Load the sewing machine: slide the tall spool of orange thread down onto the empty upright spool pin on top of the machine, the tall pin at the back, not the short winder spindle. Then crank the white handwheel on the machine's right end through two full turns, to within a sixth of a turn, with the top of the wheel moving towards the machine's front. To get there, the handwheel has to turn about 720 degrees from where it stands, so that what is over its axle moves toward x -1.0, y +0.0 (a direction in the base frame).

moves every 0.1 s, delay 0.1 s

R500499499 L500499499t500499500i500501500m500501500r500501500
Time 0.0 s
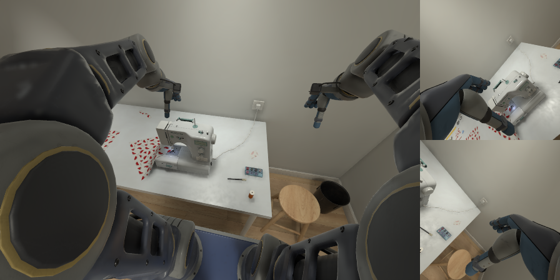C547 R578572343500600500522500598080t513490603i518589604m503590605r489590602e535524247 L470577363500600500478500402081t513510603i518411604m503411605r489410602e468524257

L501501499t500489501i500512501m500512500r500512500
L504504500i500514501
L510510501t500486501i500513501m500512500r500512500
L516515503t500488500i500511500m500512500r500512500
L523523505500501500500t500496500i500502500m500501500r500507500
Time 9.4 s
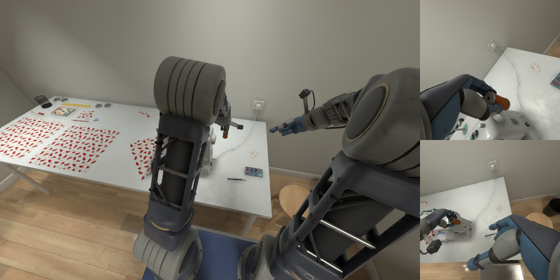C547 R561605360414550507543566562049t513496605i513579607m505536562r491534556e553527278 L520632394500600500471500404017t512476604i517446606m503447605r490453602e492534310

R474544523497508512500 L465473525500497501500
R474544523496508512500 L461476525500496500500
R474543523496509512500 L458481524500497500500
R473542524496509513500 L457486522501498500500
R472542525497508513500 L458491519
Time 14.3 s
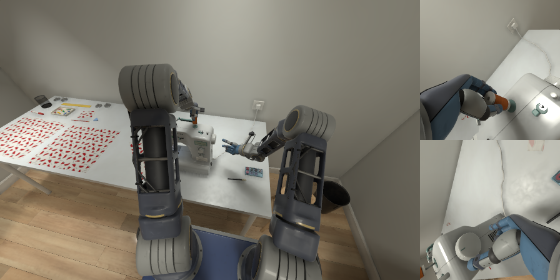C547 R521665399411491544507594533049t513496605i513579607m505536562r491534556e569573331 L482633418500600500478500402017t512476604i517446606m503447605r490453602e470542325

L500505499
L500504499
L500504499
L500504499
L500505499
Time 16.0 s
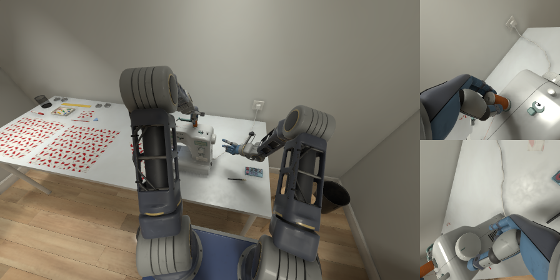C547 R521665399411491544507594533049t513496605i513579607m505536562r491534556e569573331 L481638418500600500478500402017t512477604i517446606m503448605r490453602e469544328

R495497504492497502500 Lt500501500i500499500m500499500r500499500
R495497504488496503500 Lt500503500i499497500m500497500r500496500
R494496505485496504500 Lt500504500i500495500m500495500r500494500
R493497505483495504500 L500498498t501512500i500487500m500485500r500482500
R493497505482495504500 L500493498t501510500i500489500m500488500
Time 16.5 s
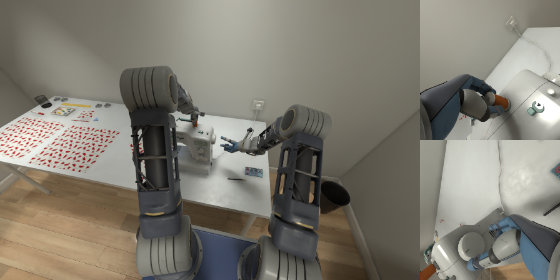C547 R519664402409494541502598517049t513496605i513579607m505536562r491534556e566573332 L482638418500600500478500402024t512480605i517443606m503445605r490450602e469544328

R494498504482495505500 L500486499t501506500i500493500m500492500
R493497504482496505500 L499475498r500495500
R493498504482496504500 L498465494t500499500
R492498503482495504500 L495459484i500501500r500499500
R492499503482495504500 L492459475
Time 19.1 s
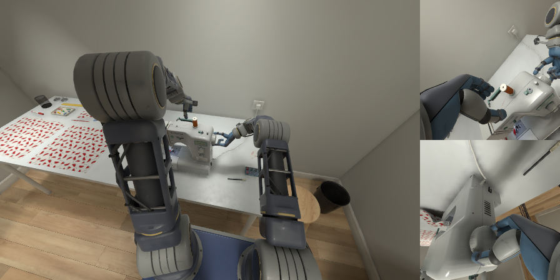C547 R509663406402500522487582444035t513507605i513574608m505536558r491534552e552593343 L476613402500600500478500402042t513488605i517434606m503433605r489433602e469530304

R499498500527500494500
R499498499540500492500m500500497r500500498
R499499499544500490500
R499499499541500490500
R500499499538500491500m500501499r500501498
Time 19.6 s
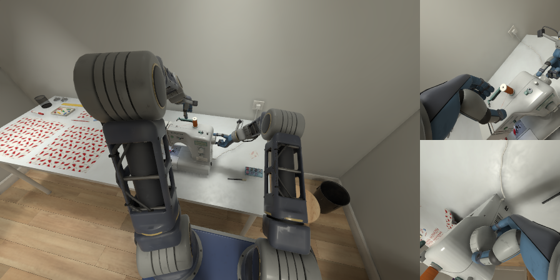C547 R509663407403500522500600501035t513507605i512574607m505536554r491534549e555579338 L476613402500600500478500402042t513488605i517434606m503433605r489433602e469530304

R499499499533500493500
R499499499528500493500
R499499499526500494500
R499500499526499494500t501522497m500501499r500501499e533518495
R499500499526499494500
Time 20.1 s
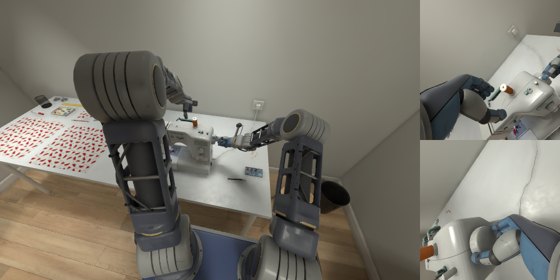C547 R509663407403499523512584553036t513507605i512573608m505537553r491535548e570579333 L476613402500600500478500402042t513488605i517434606m503433605r489433602e469530304

R499499499526500494500
R499499499526500494500
R499499500530500493500
R499499500539500492500
R499500500547500490500e497534511
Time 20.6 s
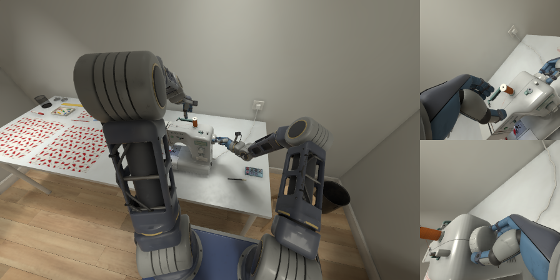C547 R509663406402500522519546587037t514506605i512573608m505538552r491536547e576586333 L476613402500600500478500402042t513488605i517434606m503433605r489433602e469530304

R499500500551501489500
R499499500552501489500
R499499500552500489500t498523497i501490500r500501500
R499500500551500490500
R499500499551500490500
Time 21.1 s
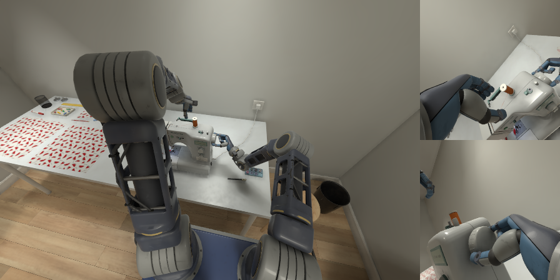C547 R509663407403501522520456588037t515505604i513572608m505538552r491536547e574606339 L476613402500600500478500402042t513488605i517434606m503433605r489433602e469530304

R499500499546500491500t498515499i500495500
R499500499533500493500t499502500i499499500
R499500499520500496500t499498500i499502500r500499500
R499500499510499498500t499498500i499502500
hold
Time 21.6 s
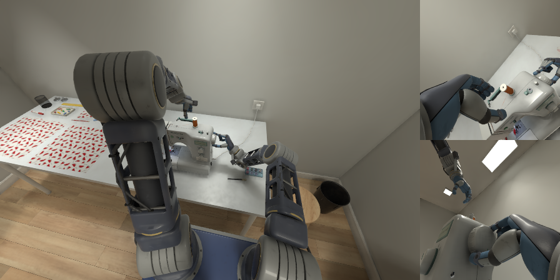C547 R509663407403500523511412547040t515503604i513573608m505538552r491536547e568622341 L476613402500600500478500402042t513488605i517434606m503433605r489433602e469530304

L500499498
R500499498497500501500
R500499498491500502500
R500498499481500504500
R500498499467500507500
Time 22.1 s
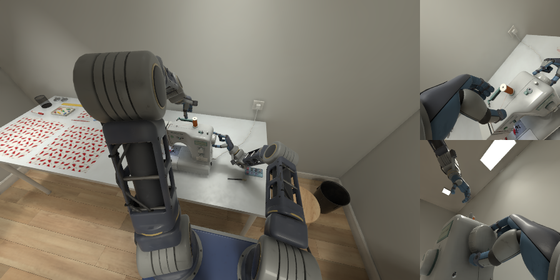C547 R509663406403500522513417554041t515502604i513575608m505538552r491536547e569622341 L476613402500600500478500402042t513488605i517434606m503433605r489433602e469530304

R500499499456500509500t500497500i500501500m500499502r500500501
R500499499451500510500i500498500
R500499499450499510500t499495500i500497500r500500502
R500499499450499510500i500502499m500499504r500499504
R500499499450500510500i500504499m500500505r500499504
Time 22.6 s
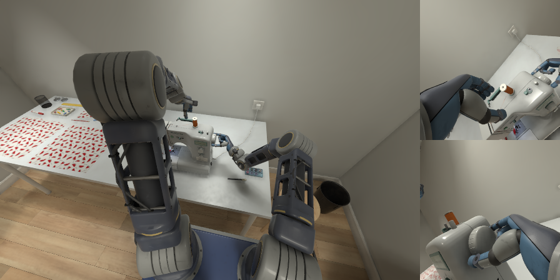C547 R509663407402500522522487597044t514498604i513573608m505537554r491535548e576604338 L476613402500600500478500402042t513488605i517434606m503433605r489433602e469530304

R499499498450500510500t499499500m500500504
R500499499454500509500t499500500i500504499m500500503r500499503
R501499499464501507500i500504499m500500503r500499503e509484491
R500499499472501506500m500500503
R500499499476500505500i500503499r500500502
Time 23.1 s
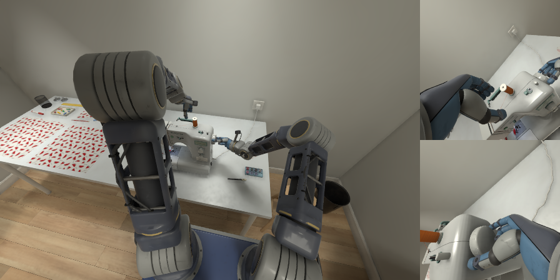C547 R509663406403500522517562576048t513497604i513579606m505537560r491534554e578586333 L476613402500600500478500402042t513488605i517434606m503433605r489433602e469530304

R500499500477500505500
R500499500476500505500m500500501e482486503
R500499500476500505500e465479507
R499498499477500505500
R500499498476500505500
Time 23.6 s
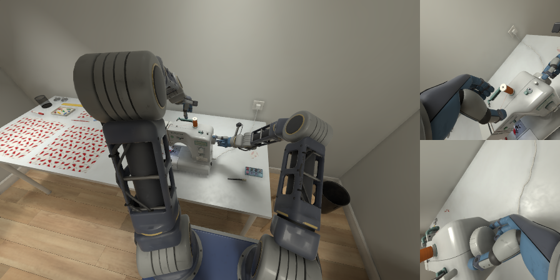C547 R509663407402500522510590543049t513497604i513581605m505537562r491534555e572580333 L476613402500600500478500402042t513488605i517434606m503433605r489433602e469530304

R500500498471500506500e463495509
R499499499465500507500e459502511
R499498500461500508500t500506500i500494500
R500499499456501509500
R501500499456501509500i500494500
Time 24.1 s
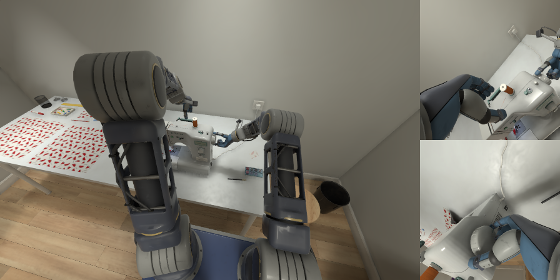C547 R509663407402500522496599484045t513500604i513578605m505537562r491534555e555579338 L476613402500600500478500402042t513488605i517434606m503433605r489433602e469530304

R500500498466500507500t500505500i500494500 L500499499
R500499498479500505500t500505500i500494500
Rt500505500i500494500
R500498499497500501500t499500500i500498500
Rt500508500i500490500m500500499r500500499
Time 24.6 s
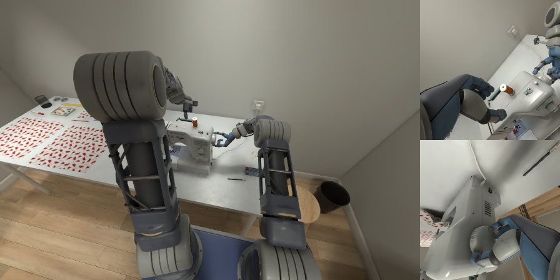C547 R509663406402500522488582444037t513506604i513573605m505537562r491534555e552592342 L476613402500600500478500402042t513488605i517434606m503433605r489433602e469530304

Rt501516499i501481499m500500497r500500497
R499499499503500500500t501522498i501476497
R499498499510500498500m500500497
R499498499520500496500t501522497i502476496m500500497r500500498
R499498500534500493500r500500498
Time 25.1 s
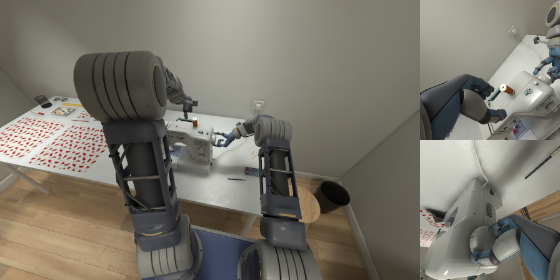C547 R509663406402500522489587452034t514507605i512572605m505537559r491534552e552591342 L476613402500600500478500402042t513488605i517434606m503433605r489433602e469530304

R499498500544500491500m500500497r500500498
R499498499543500491500r500500498
R499499499539500492500
R499499499535500493500m500500498r500501498
R499499499531500493500
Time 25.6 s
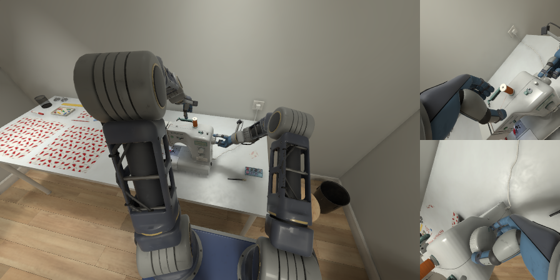C547 R509663407402500522504598521035t513507604i513571605m505537556r491534549e559577336 L476613402500600500478500402042t513488605i517434606m503433605r489433602e469530304

R499499499527500494500
R499499499526500495500i502477497m500501498r500501499
R498499498526500495500e521515498
R498499498528500494500e504510502
R498499499531500493500
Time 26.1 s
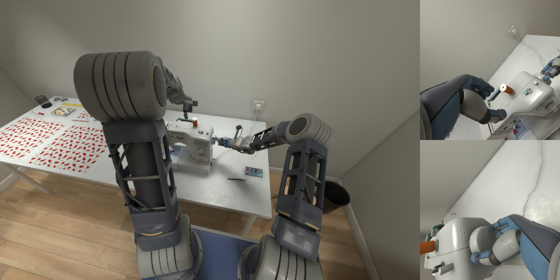C547 R509663406403499522514575564035t514507604i513571605m505538553r491535548e575582332 L476613402500600500478500402042t513488605i517434606m503433605r489433602e469530304

R499500500534500492500
R499500500540500491500
R499500499548500490500
R499500499553500489500t499523497r500501499
R499500500554500489500
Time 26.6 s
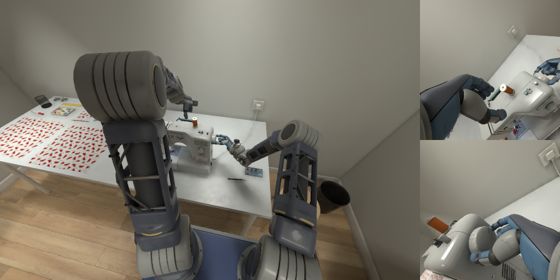C547 R509663407403500522522511597036t515506604i513570605m505538553r491536548e573591336 L476613402500600500478500402042t513488605i517434606m503433605r489433602e469530304

R499500499554500489500
R499500499553500489500t497524497i502480497
R499500499543500491500
R499500499530499494500
R499500499517499496500
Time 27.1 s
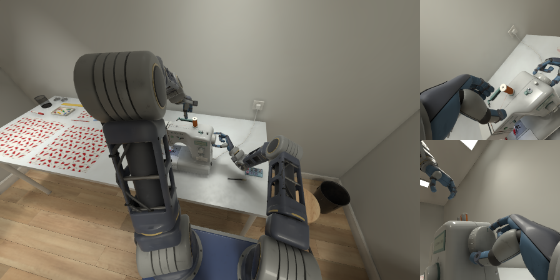C547 R509662407403500523517430570036t515505604i515569606m505538553r491536547e569613341 L476613402500600500478500402042t513488605i517434606m503433605r489433602e469530304

hold
hold
R500499499500500500500
hold
hold
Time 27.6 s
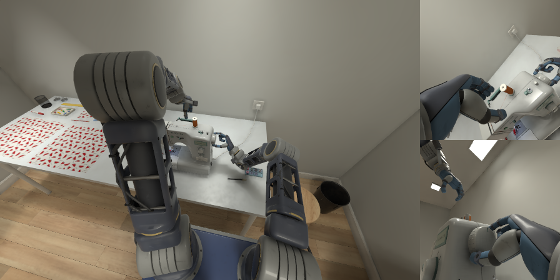C547 R509662407403500523515424563036t515505604i515569606m505538553r491536547e568617341 L476613402500600500478500402042t513488605i517434606m503433605r489433602e469530304

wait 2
Rt498512500i500490499
Rt501500500i500499500
Rt500498500i500502500
Rt500496500i500504500
Rt499492500i500511500m500499502r500499502
Rt498492500i499511500m500499506r500499504
Rt498497500i499507500m500499507r500499505
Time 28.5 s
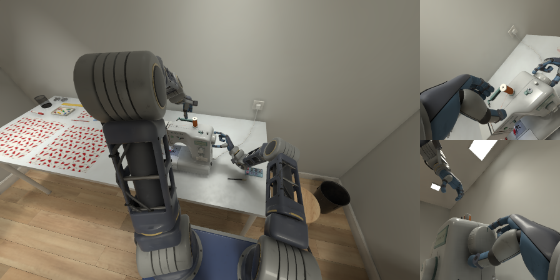C547 R509662407403500523515424563047t515497604i515578606m505537554r491536548e568616341 L476613402500600500478500402042t513488605i517434606m503433605r489433602e469530304

Rt498501500i498501499m500499506r500499505
Rm500500504r500499504
Ri499500500m500500503r500499504
R500499499496500501500
R499500499489499502500
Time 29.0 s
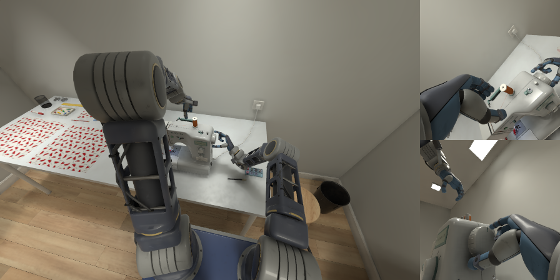C547 R509663407403500523515424563049t513497604i513582605m505536562r491534555e568616341 L476613402500600500478500402042t513488605i517434606m503433605r489433602e469530304

R499500499477499505500
R499499499462500508500
R500498499452500510500
R500499499448500511500
R500500499447500511500
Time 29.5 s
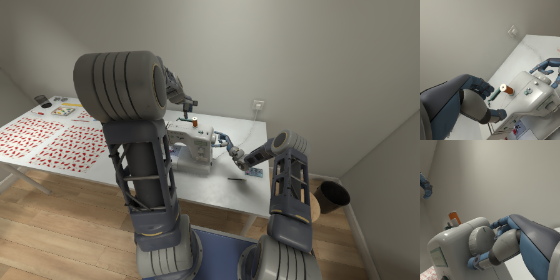C547 R509663407402500522521477595049t513497604i513582606m505536562r491534555e572604339 L476613402500600500478500402042t513488605i517434606m503433605r489433602e469530304

R499499499447500511500
R500499499452500509500
R500499498461500507500e508479490
R500499499468500507500
R501499500471500506500
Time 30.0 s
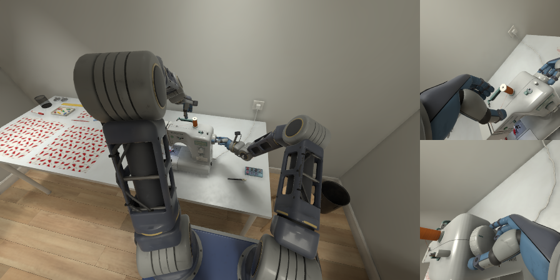C547 R508663406402500522518559579049t513497604i513582606m505536562r491534555e574585334 L476613402500600500478500402042t513488605i517434606m503433605r489433602e469530304

R500499500472500506500
R500499499474500505500e484487501
R500499499475500505500e468483505
R500499499474500505500
R500499499471500506500
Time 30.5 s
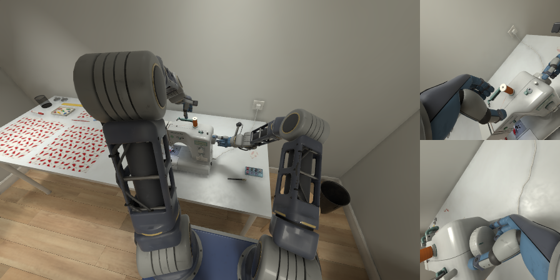C547 R509663407402500522509590542049t513497604i513582606m505536562r491534555e569578333 L476613402500600500478500402042t513488605i517434606m503433605r489433602e469530304

R500499499467501507500
R499499499464501507500t500503500i500499500
R499499499459500509500t500505500i500496500
R500499499454500510500t500505500
R501500498459500508500t500505500i500497500
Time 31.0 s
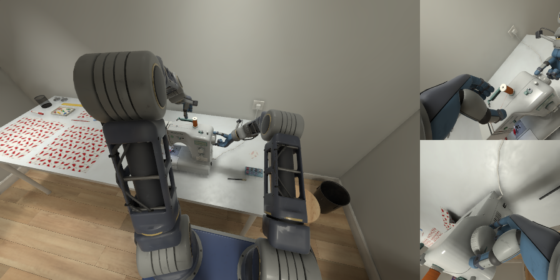C547 R509662407402500522495597477044t513500604i513579606m505536562r491534555e555580338 L476613402500600500478500402042t513488605i517434606m503433605r489433602e469530304

R500500498471500506500t500505500i500497500
R500499498484501504500t500505500i500497500
Rt500504500i500497500
Rt500499500i500497500
Ri500497500
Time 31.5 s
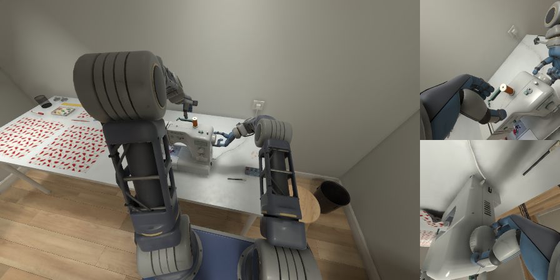C547 R509663406403500522487582444038t513505604i513575606m505536562r491534555e553592342 L476613402500600500478500402042t513488605i517434606m503433605r489433602e469530304

Rt500505500i500496500
Rt500514500i500488500m500500498r500500498
Rt501522498i501480499m500500497
R499499499505500499500t501522497i502479498r500500497
R499499499513500497500t501522497i502478498m500500497
R499498500527500494500m500500497r500500498
R499499500540500492500r500500498
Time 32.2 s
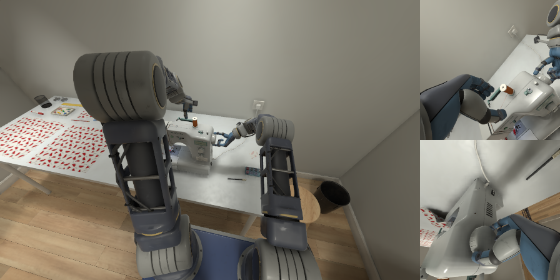C547 R509663406403500523490589455034t513508605i513572606m505536559r491534552e553589341 L476613402500600500478500402042t513488605i517434606m503433605r489433602e469530304

R499499499543500491500m500500497r500500498
R499499499540500491500
R499499499537500492500m500500498r500500498
R499499499533500493500m500500498r500501498
R499499499528500494500
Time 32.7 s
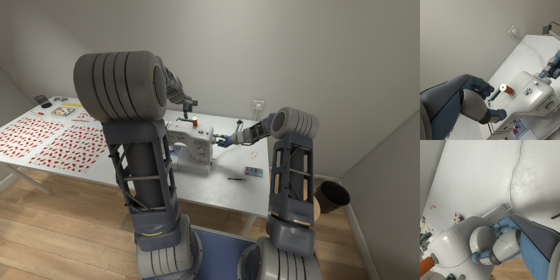C547 R509662407403499522505597525034t512507605i512572606m505536555r491534550e562577335 L476613402500600500478500402042t513488605i517434606m503433605r489433602e469530304

R499500500525500494500
R499499500525500494500m500501499r500501498
R499499499526500495500e520516498
R498499499527500495500
R498499499528500494500
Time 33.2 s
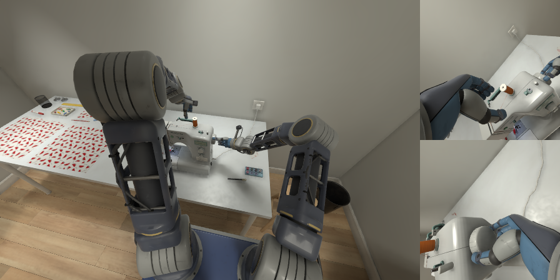C547 R509663406403500522515574566035t513507605i513572606m505537553r491536547e578583332 L476613402500600500478500402042t513488605i517434606m503433605r489433602e469530304

R499499500528500494500
R499499500536500492500
R499500500546500490500
R499500500551500489500
R499499500553500490500
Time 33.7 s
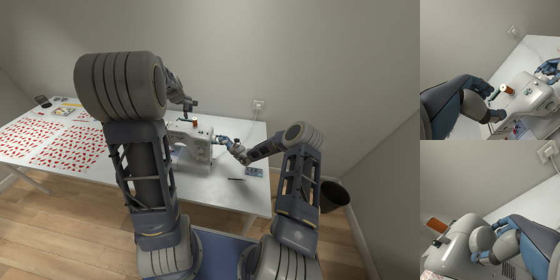C547 R509663406402501522522515596035t514506605i513571606m505537553r491536547e576592335 L476613402500600500478500402042t513488605i517434606m503433605r489433602e469530304

R499499500553500490500t499524497i502481498
R499499500553500489500
R499499500552500489500
R499499500551500490500t498521498i500485498
R499499499541500492500t499509500i500494500
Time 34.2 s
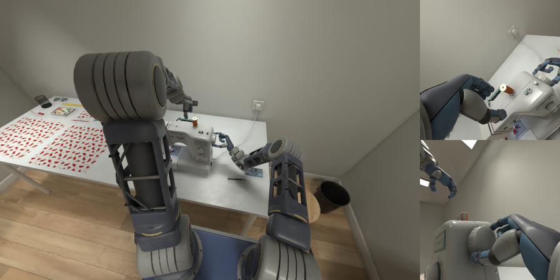C547 R509663407403501523515428568036t515506605i514570606m505537553r491536547e572614340 L476613402500600500478500402042t513488605i517434606m503433605r489433602e469530304

R499499499528499495500t499499500i499501500
R499499499515499497500t499497500i500503500
Rt499495500i500504500
Rt498492500i500509500m500499503r500499503
Rt498494500i499507500m500500505r500498505
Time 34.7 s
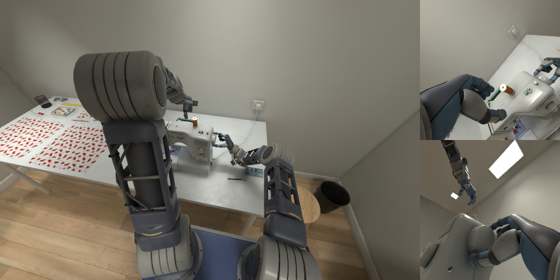C547 R509663407403500523509408538042t515501605i514575606m505537553r491536547e567624341 L476613402500600500478500402042t513488605i517434606m503433605r489433602e469530304

R499499499495500501500i499504499m500500505r500498506
R500499499486500503500t499500500m500500505r500499505
R500499499472500506500i500501499m500500504r500500504
R500499499459500509500m500500504
R500499499452500510500
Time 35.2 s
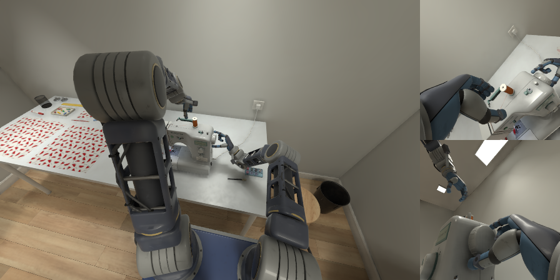C547 R508663407403500522515424563049t513497605i513581605m505537561r491534554e570620340 L476613402500600500478500402042t513488605i517434606m503433605r489433602e469530304

R501499499450500510500
R500499498449500511500
R500499498449500511500
R500499499449500511500
R500499499449499510500
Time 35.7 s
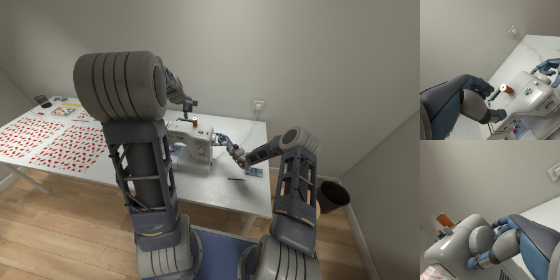C547 R509663406403499522522509597050t513497605i513581605m505537562r491534555e576598337 L476613402500600500478500402042t513488605i517434606m503433605r489433602e469530304

R500499499457500508500
R500499500467500506500e510487491
R500499499473500506500
R501499499475500505500
R500499499476500505500
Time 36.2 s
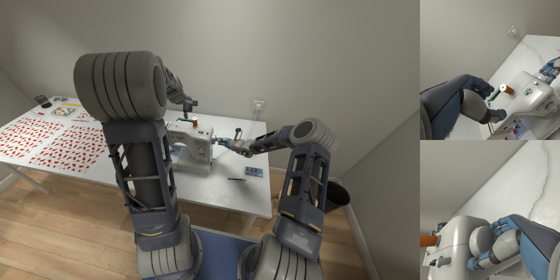C547 R509663406402500522515571569050t513497605i513581605m505537562r491534555e580586332 L476613402500600500478500402042t513488605i517434606m503433605r489433602e469530304

R500500500477500505500e477483504
R500499500477500505500
R499498499477500505500
R500499499475500505500
R499499499470500506500
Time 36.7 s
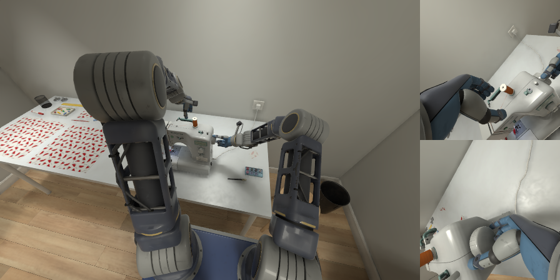C547 R509663407402500522507594534050t513497605i513581605m505537562r491534555e569579333 L476613402500600500478500402042t513488605i517434606m503433605r489433602e469530304

R499499499465501507500
R500499499460501508500t500504500i500494500
R500499499455500510500
R500500498457500509500t500504500i500494500
R500500498468500506500t500504500i500494500
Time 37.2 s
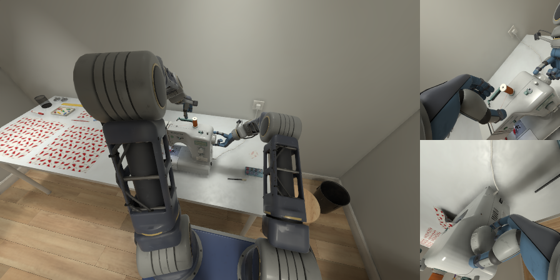C547 R509663407402500522492593465044t513500605i513576605m505537562r491534555e555584339 L476613402500600500478500402042t513488605i517434606m503433605r489433602e469530304

R500499498481500504500i500494500
Rt500503500i500499500
Rt500503500
hold
Rt500503500
Rt500501500i500496500
Rt500509500i500487500m500500498r500500499
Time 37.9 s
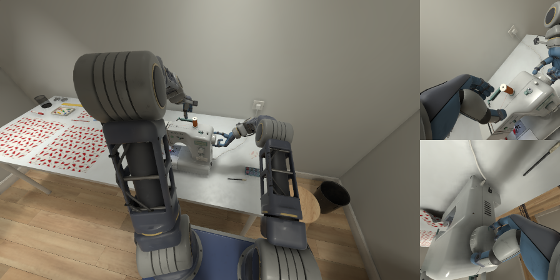C547 R509663406402500522488582444038t513505605i513574605m505537562r491534555e554593342 L476613402500600500478500402042t513488605i517434606m503433605r489433602e469530304

R500499499503500500500t500517499i501479499m500500497r500500497
R500498499510500498500t501521498i502477498
R499498500521500496500t501522497i502477497m500500497
R499498500535501493500r500500498
R499498499543501491500m500500497r500500498
R499498499543500490500r500500498
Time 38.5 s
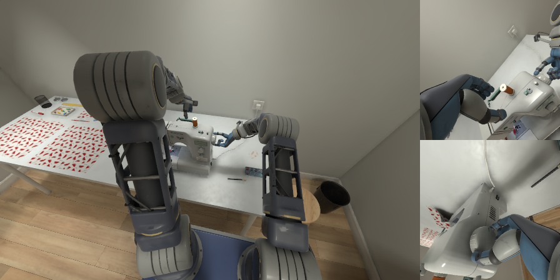C547 R509663407403499522493595471035t513507605i513572605m505537558r491534552e556584339 L476613402500600500478500402042t513488605i517434606m503433605r489433602e469530304

R499499499540500491500
R499499499534500493500t500521498m500500498r500501498
R499499499527499494500
R499499499524499495500
R499499499523500495500m500500498r500501498
